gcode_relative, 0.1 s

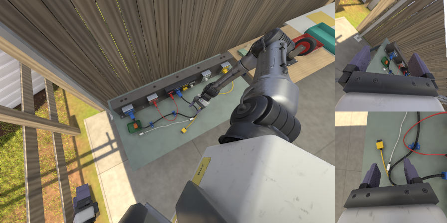R 196 -414 150, 21 67 -71, 95 -30 -1, 58. L 412 276 340, 88 -41 -24, -14 -70 70, 94. Base. Head -57 69. Camera 190 -47 897, 20 -30 -93, -84 -54 0

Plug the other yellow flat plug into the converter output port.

T1 G91 G1 X-2.8 Y20.8 Z-10.5 A-0.5 B-0.1 C0.8 S58.4
